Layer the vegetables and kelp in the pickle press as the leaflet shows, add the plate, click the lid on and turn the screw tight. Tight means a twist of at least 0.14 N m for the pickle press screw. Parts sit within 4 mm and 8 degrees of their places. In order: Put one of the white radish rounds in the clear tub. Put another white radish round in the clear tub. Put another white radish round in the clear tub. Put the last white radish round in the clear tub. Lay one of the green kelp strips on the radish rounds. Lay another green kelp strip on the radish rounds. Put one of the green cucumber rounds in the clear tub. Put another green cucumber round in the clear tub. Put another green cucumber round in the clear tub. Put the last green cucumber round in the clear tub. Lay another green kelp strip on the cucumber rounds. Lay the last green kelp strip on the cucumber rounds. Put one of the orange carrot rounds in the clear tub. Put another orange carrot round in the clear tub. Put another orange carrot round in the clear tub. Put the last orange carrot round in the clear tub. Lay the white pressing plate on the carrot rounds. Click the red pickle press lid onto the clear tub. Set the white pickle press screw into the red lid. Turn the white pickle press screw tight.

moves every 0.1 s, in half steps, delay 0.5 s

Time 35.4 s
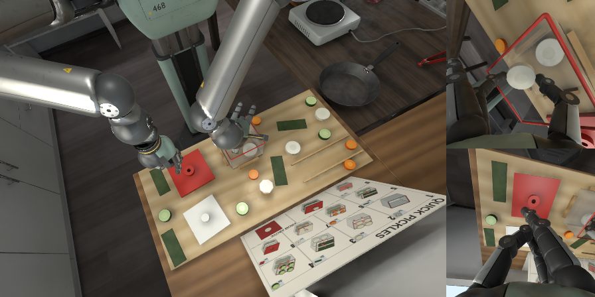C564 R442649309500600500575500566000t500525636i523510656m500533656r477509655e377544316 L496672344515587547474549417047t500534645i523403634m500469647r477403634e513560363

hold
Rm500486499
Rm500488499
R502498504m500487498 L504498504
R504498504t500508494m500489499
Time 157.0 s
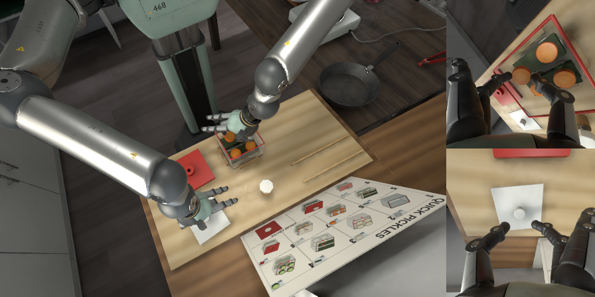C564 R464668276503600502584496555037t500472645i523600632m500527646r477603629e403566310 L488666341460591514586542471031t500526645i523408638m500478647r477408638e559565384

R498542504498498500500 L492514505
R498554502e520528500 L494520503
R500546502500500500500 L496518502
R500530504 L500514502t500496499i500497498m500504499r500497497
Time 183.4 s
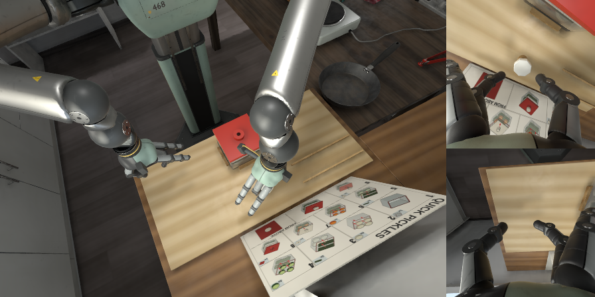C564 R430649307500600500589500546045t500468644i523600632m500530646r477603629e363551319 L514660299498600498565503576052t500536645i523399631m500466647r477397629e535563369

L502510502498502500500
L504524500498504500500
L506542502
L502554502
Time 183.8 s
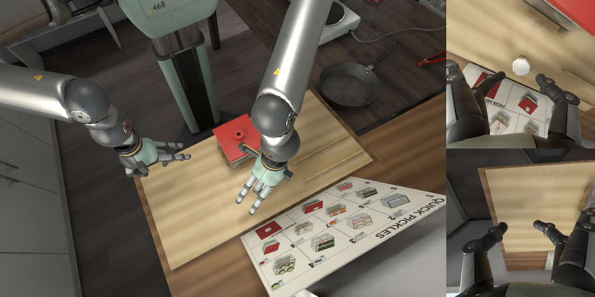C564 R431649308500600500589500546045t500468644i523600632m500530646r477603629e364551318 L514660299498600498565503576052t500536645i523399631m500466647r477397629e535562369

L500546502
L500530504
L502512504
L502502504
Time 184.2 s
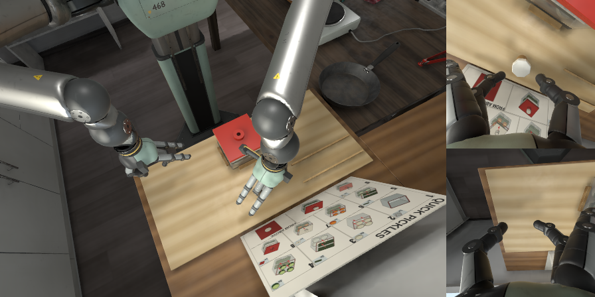C564 R431649308500600500589500546045t500468644i523600632m500530646r477603629e364551318 L515665299498600497566504575052t500536645i523399631m500466647r477397629e535566368

hold
hold
Lt500496500i500498498m500504500
Lt500493500m500508500
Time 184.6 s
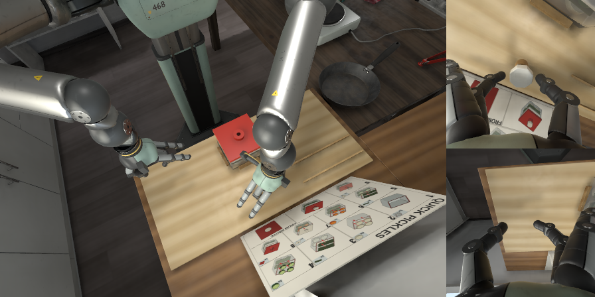C564 R431649308500600500589500546045t500468644i523600632m500530646r477603629e364551318 L515673298498600497566504575052t500536645i523399631m500466647r477397629e533571368

Lt500493500m500506500
Lt500494500i500498498m500506500
Lt500494499m500505499
Lt500497499i500498498m500506498
Lt500492498i500501500m500513496r500503503
Lt500488496i500504503m500520493r500506505
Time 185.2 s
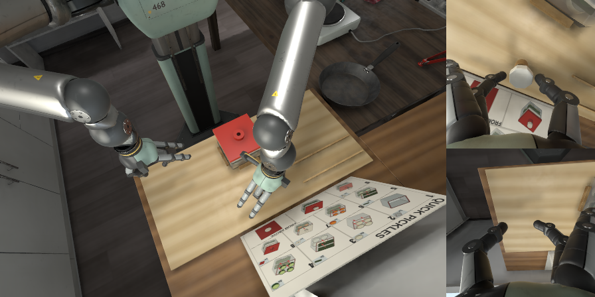C564 R431649308500600500589500546045t500468644i523600632m500530646r477603629e364551318 L515672298498600497566504575044t500532645i523399631m500470647r477397629e533571368

L500490504t500487496i500506505m500520494r500506505
L500478504t500486496i500505504m500520494r500506505
L502456504i500503502r500506505
L501430506i500503502r500506505
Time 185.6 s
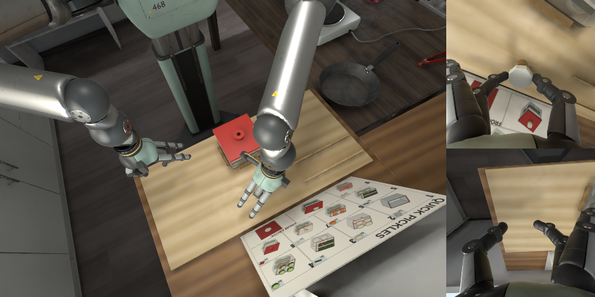C564 R431649308500600500589500546045t500468644i523600632m500530646r477603629e364551318 L515672298498600497566504575039t500529645i523400632m500472647r477397629e533571368

L495412514500496500500r500506504e513442509
L488406527500488500500i500503502r500504503e517436513
L482412545502482500500e526436522
L473426560502474500500i500503502r500503502e526434526
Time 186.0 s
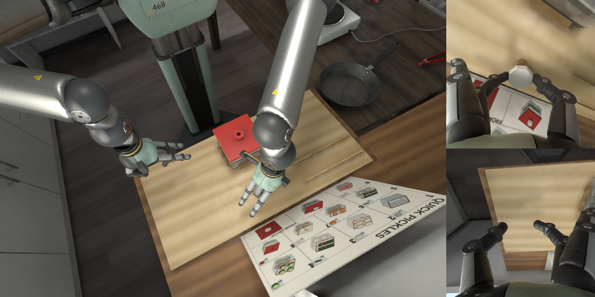C564 R431649308500600500589500546045t500468644i523600632m500530646r477603629e364551318 L515669298498600497566504575037t500529645i523408638m500474646r477404635e535568368

L468450572502468498500r500501501e528448528
L468472576500466498500e528470524
L466488575500466500500e522478520
L466496575502466500500e519482518
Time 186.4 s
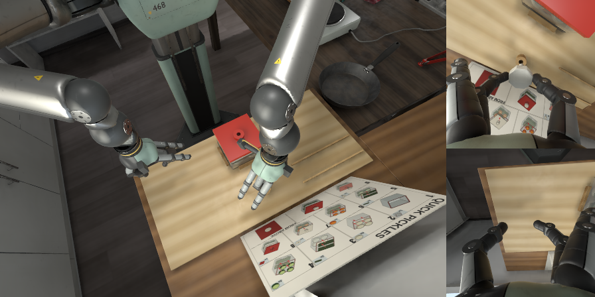C564 R431649308500600500589500546045t500468644i523600632m500530646r477603629e364551318 L513651302498600496562504579037t500528645i523411640m500474646r477410639e540554372

L466498573502466500500
L466500575500466500500
L468500568500470500500
L475498556502476500500e502498502
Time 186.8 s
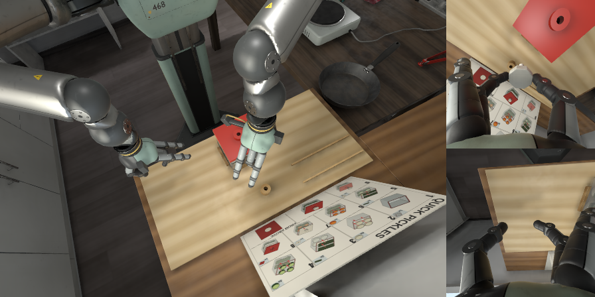C564 R431649308500600500589500546045t500468644i523600632m500530646r477603629e364551318 L505642317499600496541504591037t500528645i523413641m500474646r477412640e547545378

L483500539502482500500e496486502
R500500502 L490506519e492486499
L497506508500498500500e496494500
Le498498500
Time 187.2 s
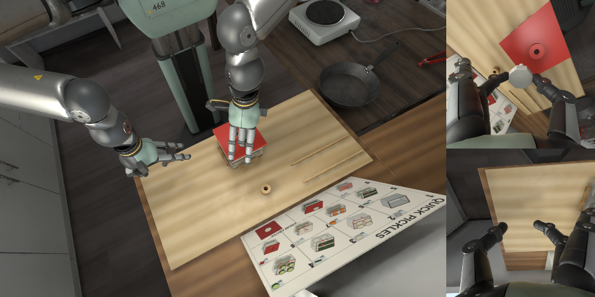C564 R431649308500600500589500546045t500468644i523600632m500530646r477603629e364551318 L497642333500600496517504598037t500528645i523413641m500474646r477412641e551545381

L502500504
hold
hold
hold
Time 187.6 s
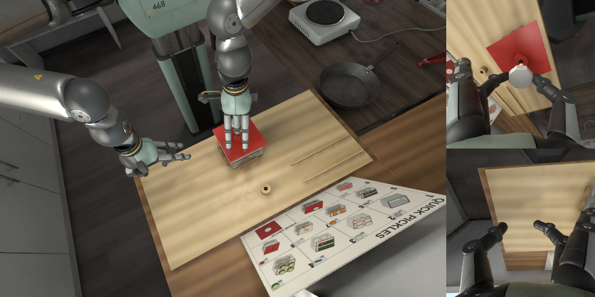C564 R431649308500600500589500546045t500468644i523600632m500530646r477603629e364551318 L494643339500600496506504600037t500528645i523413641m500474646r477412641e550542381

hold
hold
L500500500
hold
hold
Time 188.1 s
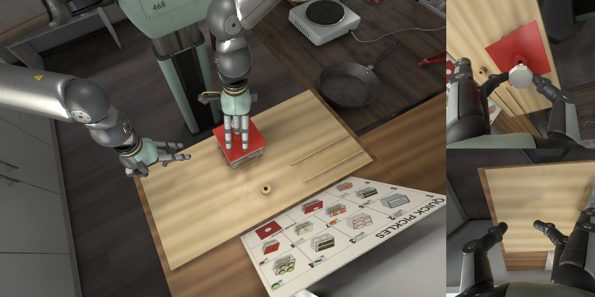C564 R431649308500600500589500546045t500468644i523600632m500530646r477603629e364551318 L494643339500600496506504600037t500528645i523413641m500474646r477412641e550542381

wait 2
L498500500498500502500
L498504500
L500508502
L500508502
L500508502
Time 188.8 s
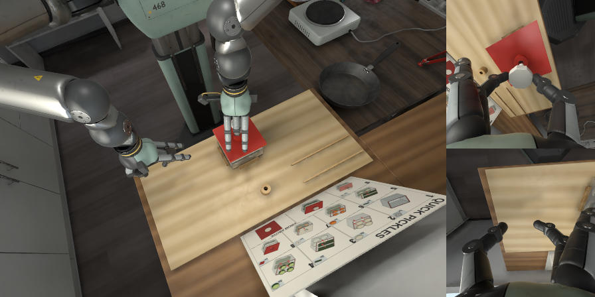C564 R431649308500600500589500546045t500468644i523600632m500530646r477603629e364551318 L494643339500600496506504600037t500528645i523413641m500474646r477412641e550542381

L500508502
L502508504
L502508504
L502508502
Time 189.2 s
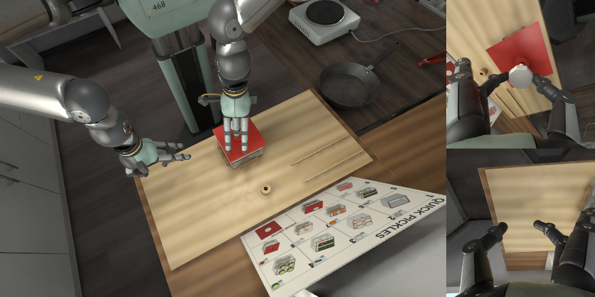C564 R431649308500600500589500546045t500468644i523600632m500530646r477603629e364551318 L494645338499600496506504600037t500528645i523413641m500474646r477412641e550544381

L500506502
L500504502
L500502502
hold
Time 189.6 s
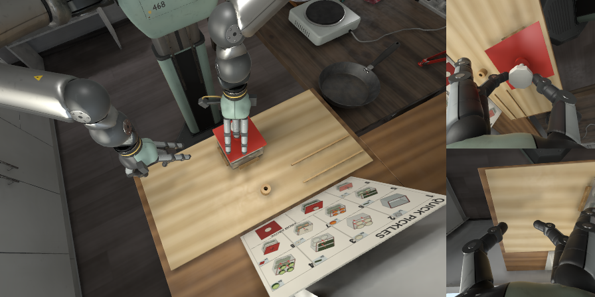C564 R431649308500600500589500546045t500468644i523600632m500530646r477603629e364551318 L494647338499600496506504600037t500529645i523413641m500474646r477412641e550545380

L500500502
hold
hold
hold
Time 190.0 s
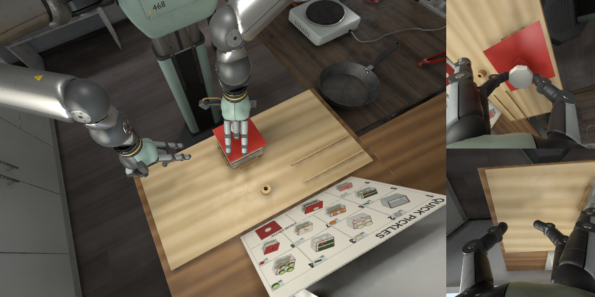C564 R431649308500600500589500546045t500468644i523600632m500530646r477603629e364551318 L493648338499600496506504600037t500529645i523413641m500474646r477412641e550546380

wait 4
L500498502500508500500
L500498502504548500500
L498500500508590499500
L496500502506608499500e473476492
L496500504502612500500
L498500504500612500500e482474499
L500500504500612502500
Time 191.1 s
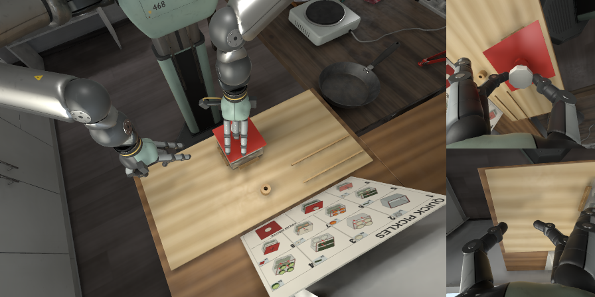C564 R431649308500600500589500546045t500468644i523600632m500530646r477603629e364551318 L493648338499600497521503598037t500529645i523413641m500474646r477412641e549545380

L500502504500612502500e480474500
L500502504500614502500m500518495
L498500504498612502500
L498500504498612502500e476474500
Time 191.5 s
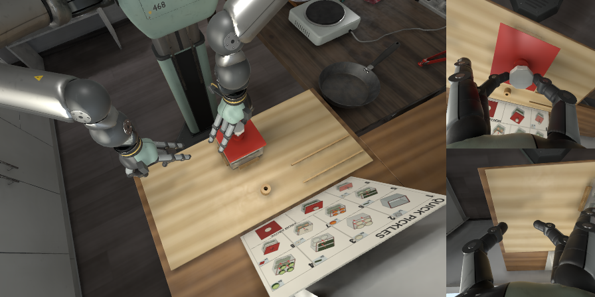C564 R431649308500600500589500546045t500468644i523600632m500530646r477603629e364551318 L493648338500600500586500551037t500529645i523413641m500475646r477412641e545540379

L498500504500612500500
L498502504500612500500
L498502504500614502500e474476500
L498502504500612504500
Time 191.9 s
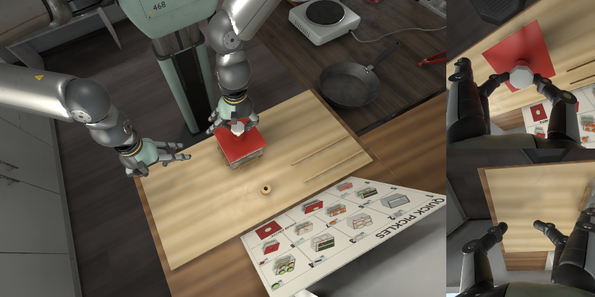C564 R431649308500600500589500546045t500468644i523600632m500530646r477603629e364551318 L493649339499600500595501469037t500530645i523413641m500475646r477412641e542534380

L498502504500612502500e488492499
L498502504498612502500
L498502504500612502500e500504498
L498500504500612502500e502508496
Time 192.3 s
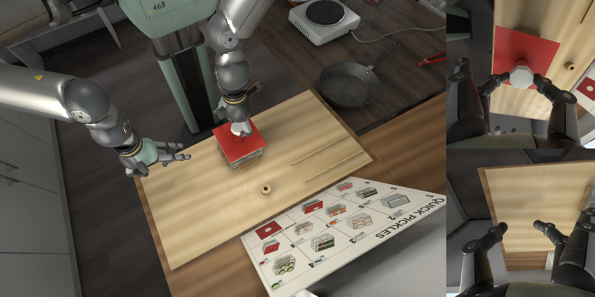C564 R431649308500600500589500546045t500468644i523600632m500530646r477603629e364551318 L494649339500600500540500408037t500529645i523413641m500475646r477412641e536528380

L498502504500612502500e504506496
L498502504500614504500
L498502504500614504500e500504498
L498502504500612502500e506512497
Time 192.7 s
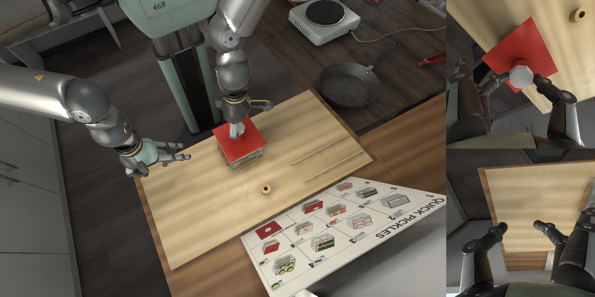C564 R431649308500600500589500546045t500468644i523600632m500530646r477603629e364551318 L494649338500600500458500409037t500529645i523413641m500474646r477412641e534526380

L498502504500612502500e500508496
L498502504500614504500e504510496
L498502504500612504500
L498502504500604504500t500490497m500515496
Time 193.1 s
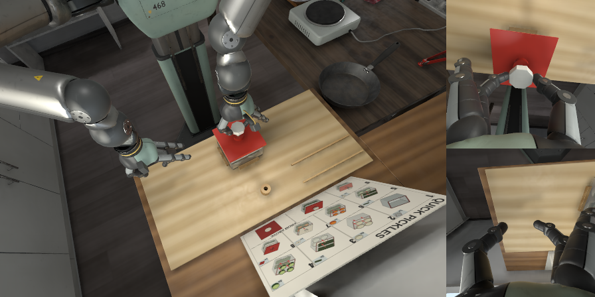C564 R431649308500600500589500546045t500468644i523600632m500530646r477603629e364551318 L494649338500600500404500472037t500529645i523413641m500474646r477412641e534526380

L498502504500564502500t500497499m500505499r500499500
L500500504500524502500t500501500m500500501
L500500504m500500501
Lt500501500m500499500
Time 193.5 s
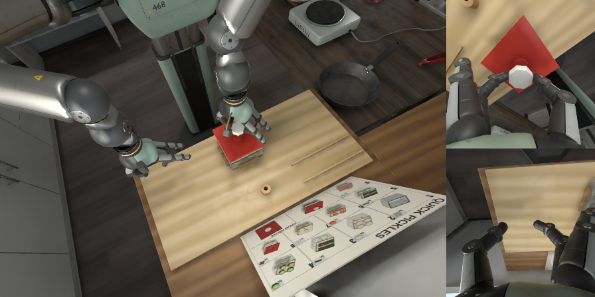C564 R431649308500600500589500546045t500468644i523600632m500530646r477603629e364551318 L494649338500600500415500553037t500528645i523413641m500473646r477412641e533526380

Lt500501500r500501501
Lt500504500m500498499r500502502
Lt500505500m500497500r500501501
Lt500504500m500497500
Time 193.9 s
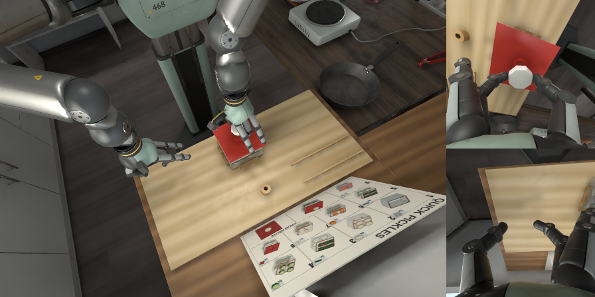C564 R430649308500600500589500546045t500468644i523600632m500530646r477603629e364551318 L493649338500600500435500576041t500530645i523413641m500471647r477412641e532525380

Li500498499r500497498
L502498502500492500500i500492494r500492495
L502496502500452498500i500489492r500494496
L502496504500410498500r500490492
